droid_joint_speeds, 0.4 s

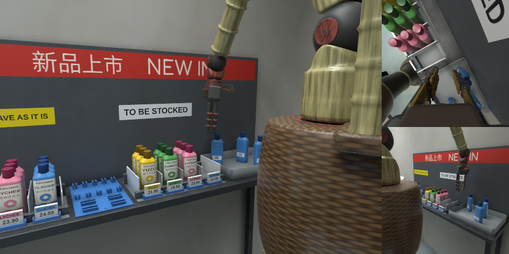R joints 30 19 37 87 8 35 -76, 542 -264 192, 6 6 -100, 64 -77 0, 38. Torso joints 417. Base. Camera -35 662 368, 58 -80 -16, -81 -59 0

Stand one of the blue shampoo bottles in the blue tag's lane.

[0.13, 0.09, -0.05, -0.08, -0.01, -0.06, 1.03, 0.71, 0.000, 0.000, 0.000, 0.000]
